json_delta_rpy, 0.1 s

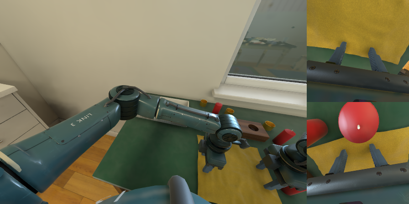R 331 -355 21, 0 0 -100, -99 10 0, 55. L 345 -152 21, -1 -1 -100, -100 9 1, 55. Base. Camera 114 16 482, 77 15 -62, 19 -98 0

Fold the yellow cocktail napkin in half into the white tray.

{"right": {"position": {"x": 0.0, "y": 0.1, "z": -0.9}}, "left": {"position": {"x": 0.0, "y": 0.0, "z": -1.0}}}
